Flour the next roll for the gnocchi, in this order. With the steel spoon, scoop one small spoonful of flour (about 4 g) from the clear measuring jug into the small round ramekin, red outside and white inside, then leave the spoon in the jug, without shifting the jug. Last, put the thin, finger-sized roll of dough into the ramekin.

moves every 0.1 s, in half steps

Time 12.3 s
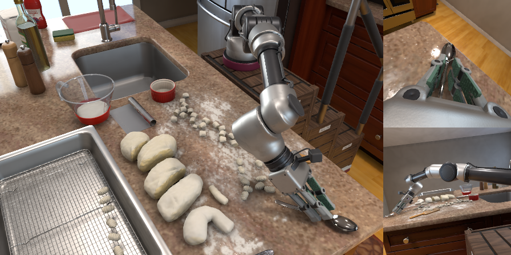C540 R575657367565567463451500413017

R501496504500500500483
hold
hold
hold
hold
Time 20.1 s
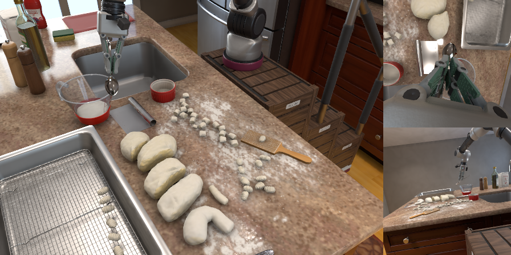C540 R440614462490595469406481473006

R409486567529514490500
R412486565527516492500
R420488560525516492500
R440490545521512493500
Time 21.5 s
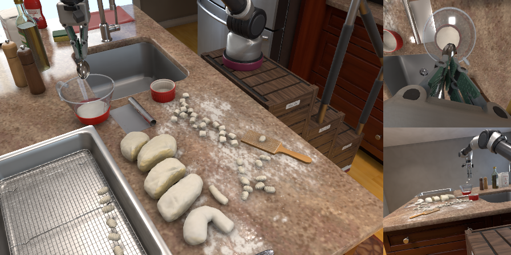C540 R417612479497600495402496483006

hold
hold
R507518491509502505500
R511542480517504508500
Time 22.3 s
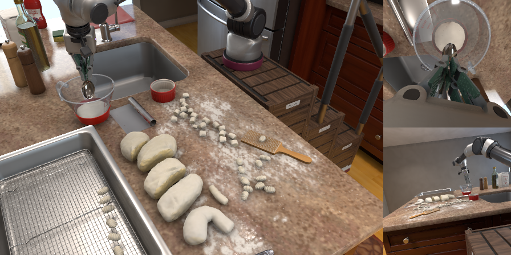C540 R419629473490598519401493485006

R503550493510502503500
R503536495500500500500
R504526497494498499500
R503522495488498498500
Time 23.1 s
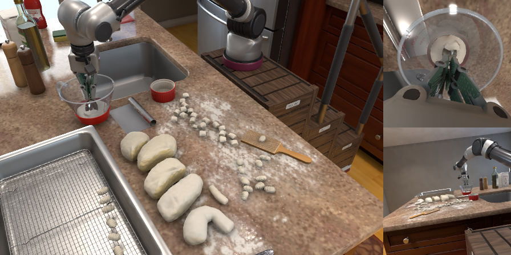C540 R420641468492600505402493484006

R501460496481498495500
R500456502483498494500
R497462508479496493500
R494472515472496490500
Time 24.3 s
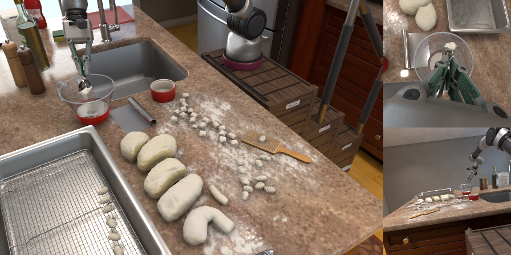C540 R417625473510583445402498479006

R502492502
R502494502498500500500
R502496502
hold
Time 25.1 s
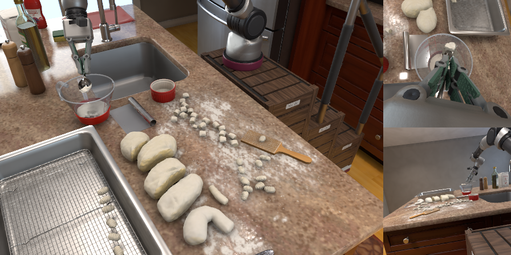C540 R417624474511582443402498478006

R501498496521488505500
R501498496527482506500
R501500496531482508500
R499498496532482510500
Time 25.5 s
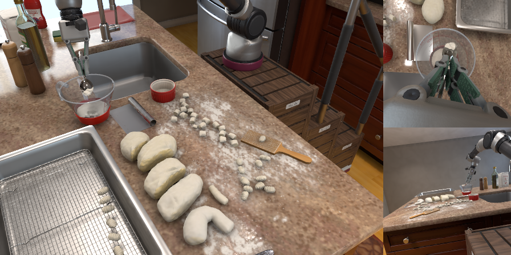C540 R417625473513591461406499467006

R501500494532484510500
R503502495534486509500
R503506495534490513500
R503508495533496516500
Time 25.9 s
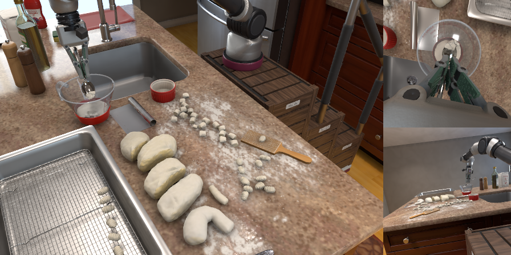C540 R416626472508599485410501457006

R504508497533500518500
R504510499533502518500
R504512499533502520500
R504514501533502520500
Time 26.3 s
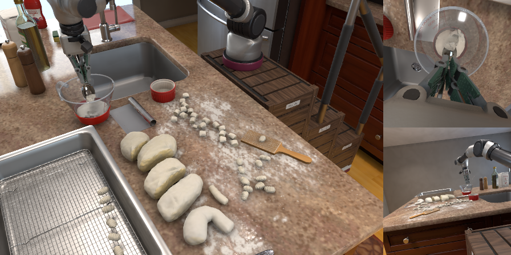C540 R417629472496599509409500458006

R503518504531502518500
R501520504526502514500
R501524504515502508500
R502526502507500503500
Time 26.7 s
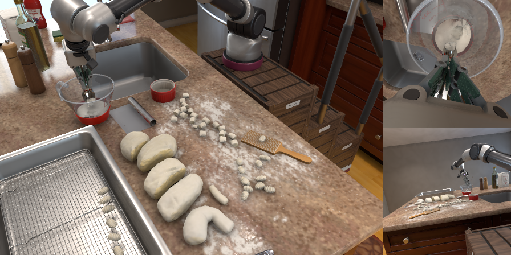C540 R417634472487595528409499459006

R504526499498500500500
R505526495493500497500
R507522493485498492500
R508516489478498489500
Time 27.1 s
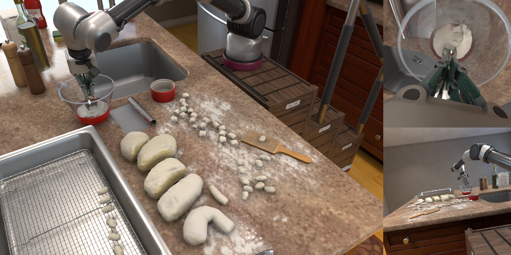C540 R417640471489597523409499459006

R508506487472498486500
R508498487467496482500
R505484493467496482500
R502470498469498484500
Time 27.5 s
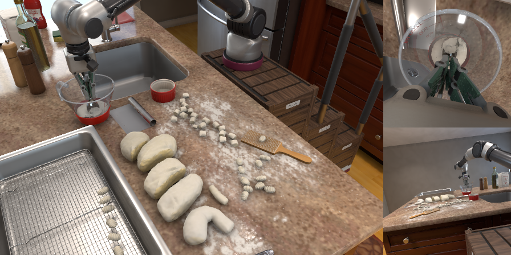C540 R419641468499600502410500457006

R499458504471498484500
R497456508473498484500
R494458513473498482500
R492462515471498480500
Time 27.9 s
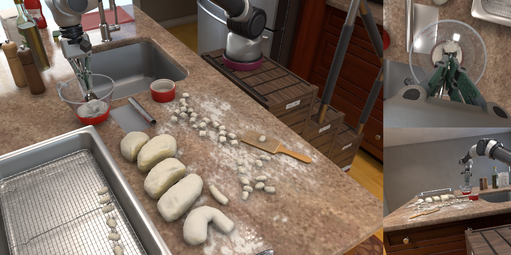C540 R418633469511598481410502456006

R492466515467498480500
R494472515467498482500
R496474513467498482500
R497476508469498482500
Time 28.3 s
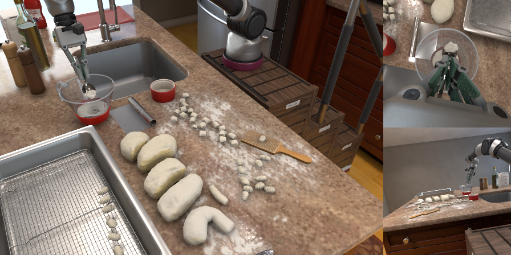C540 R416627472524588459411503454006

R497482507476498487500
R499488506485498492500
R501492504
hold
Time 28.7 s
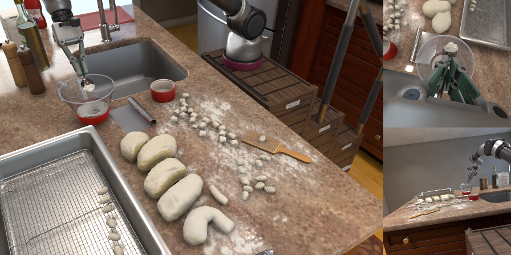C540 R415624473530581449412503453006

hold
hold
hold
R525490521497490496500
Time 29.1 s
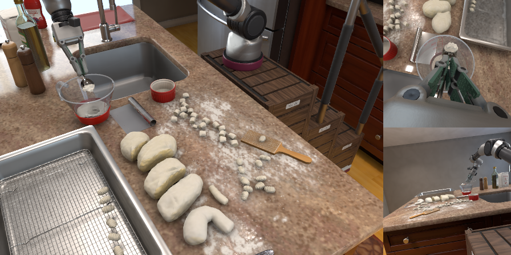C540 R415625473530581449412503453006

R549484544495482495500
R565482561495476493500
R574488568497470490500
R581496571499468492500
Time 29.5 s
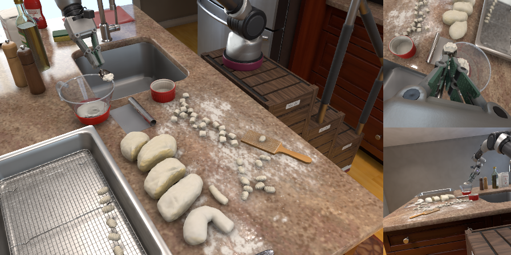C540 R427622484542577452421505439006

R582502567504468497500
R579506558511472505500
R571506548518474512500
R564508537521476519500
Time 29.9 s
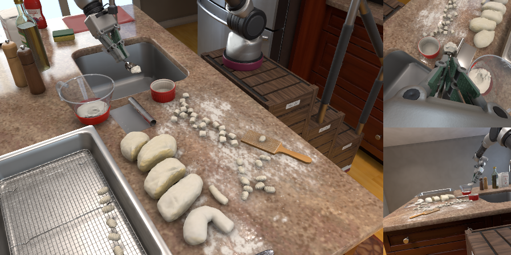C540 R444624496548581466435507424006

R557510530519480524500
R554514527520482525500
R552518525518482526500
R543516516515484520500
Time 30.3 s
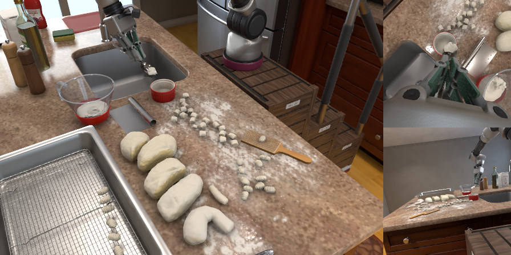C540 R455628502536592484445507417006

R530512512510490515500
R515506506505496507500
hold
hold
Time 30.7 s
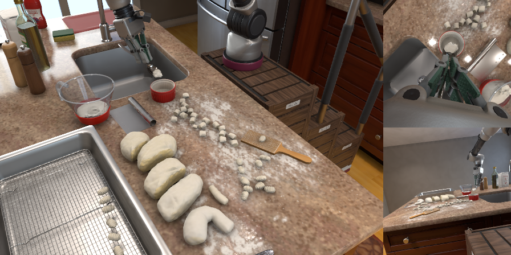C540 R459630504531595490448508415006

hold
hold
hold
R506496499503500506500
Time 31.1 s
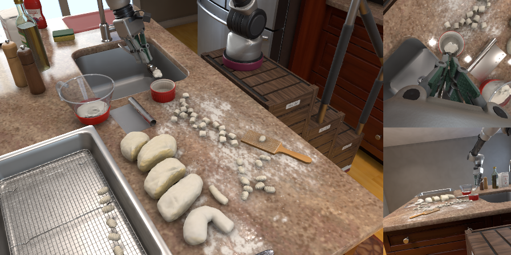C540 R459630504531595490448508415006

R508496497508498511500
R511498494513498520500
R515500494516500526500
R517496492516500530500
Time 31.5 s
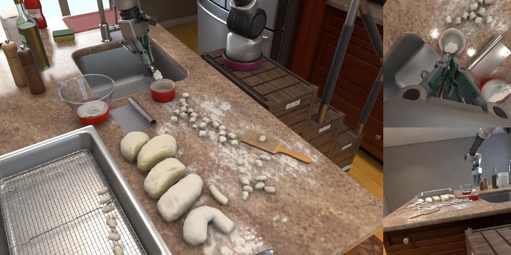C540 R461631503518598499448509415006

R515496492517500532500
R517496492517500532500
R517498492517500532500
R517500490519500532500
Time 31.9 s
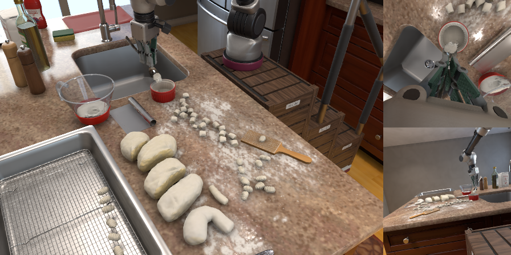C540 R464631501495599512446507416006

R519500489519500532500
R521500489516500530500
R521502489516500530500
R521502489516500530500
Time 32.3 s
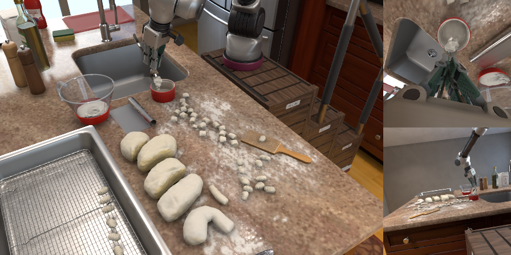C540 R468632498473593525444506417006

R523502489517500532500
R523500489516498530500
R521500489514498526500
R515500494511500519500
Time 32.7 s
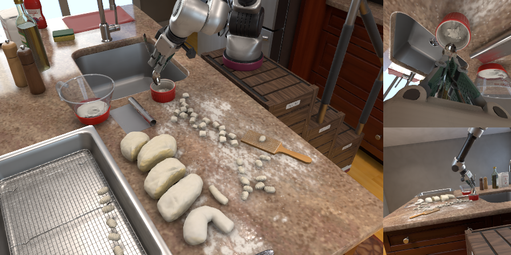C540 R472632496454581536444504417006

R510498497506500511500
R506498499503500506500
hold
hold
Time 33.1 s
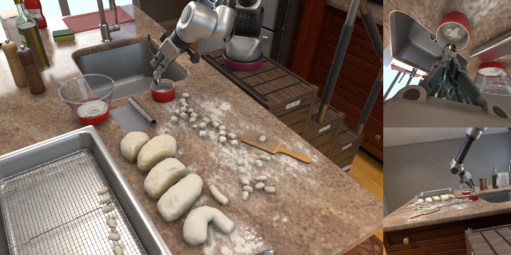C540 R473633495450577538444504418006

hold
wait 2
R501496504
hold
R501496504
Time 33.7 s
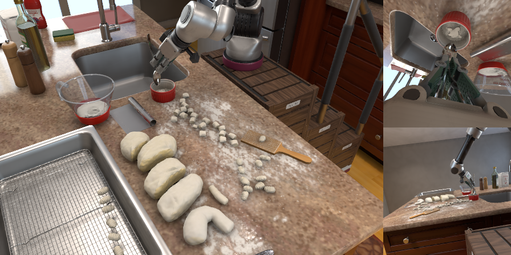C540 R473633495450578538444504418006

hold
hold
R500474502
R496448499
R476430489493502495500
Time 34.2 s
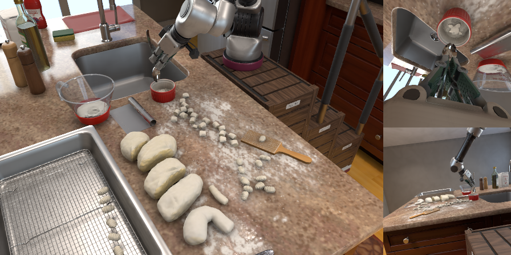C540 R473627495450578538444504417006

R452424476488502490500
R431430467486500486500
R422440461486500486500
R415452457484500486500
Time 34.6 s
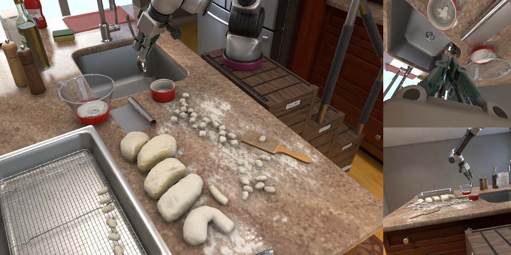C540 R459613488459586530443501418006

R411460456484500486500
R407468455484500486500
R407476455484500488500
R406484453484500488500
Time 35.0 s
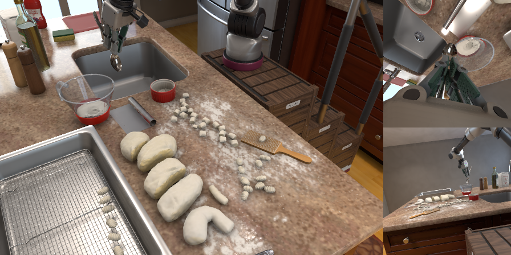C540 R439607478469593519443498418006

R408496452484500486500
R413518458482500486500
R427540466484500488500
R453564482486500490500
